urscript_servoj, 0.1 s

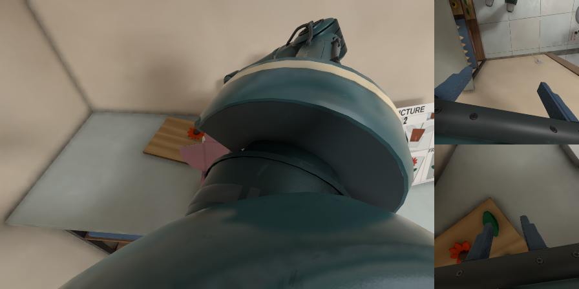R joints 82 95 -121 77 -78 51 83, 253 -646 73, 1 0 -100, -97 26 -1, 46. L joints 135 42 -105 106 -54 97 -118, 382 168 482, 0 0 -100, 0 100 0, 110. Torso joints 499. Base. Head -66 48. Camera 61 -72 625, 27 -61 -74, -91 -41 0
servoj([1.4226, 1.6590, -2.1190, 1.3477, -1.3657, 0.8892, 1.4454]) # right
rq_move(149) # right
servoj([2.3503, 0.7298, -1.8250, 1.8446, -0.9488, 1.6929, -2.0615]) # left
rq_move(0) # left
set_torso([0.499])
set_base([0.000, 0.000, 0.0000])
set_head([-1.1510, 0.8371])

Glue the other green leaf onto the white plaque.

servoj([1.4230, 1.6542, -2.1146, 1.3443, -1.3658, 0.8941, 1.4401]) # right
set_base([0.000, 0.000, -0.0002])
set_head([-1.1493, 0.8365])
